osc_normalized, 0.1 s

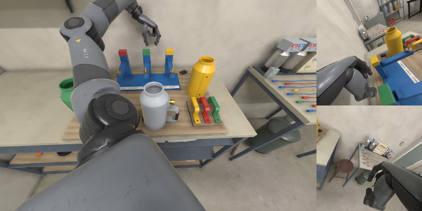R 587 -345 336, 0 -1 -100, 91 41 0, 7, tips 17 30 107, 25 63 109, 6 44 75, -13 40 66. L 477 641 229, -5 -12 -99, -91 41 -1, 36, tips 17 -21 124, 26 -73 125, 6 -73 124, -13 -40 67. Base. Head 53 50. Camera 96 62 476, 38 52 -76, 80 -60 0

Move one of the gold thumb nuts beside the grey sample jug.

[0.000, 0.000, 0.000, 0.000, 0.000, 0.000, 0.86, 0.000, 0.000, 0.000, 0.000, 0.000, 0.000, 0.000, 0.000, 0.000, 0.000, 0.000, 0.000, -0.016, 0.040, -0.090, 0.000, 0.000, 0.000, 0.25, 0.000, 0.000, 0.000, 0.000, 0.000, 0.000, 0.000, 0.000, 0.000, 0.000, 0.000, 0.000, 0.000, 0.000, 0.000, 0.000, 0.000]
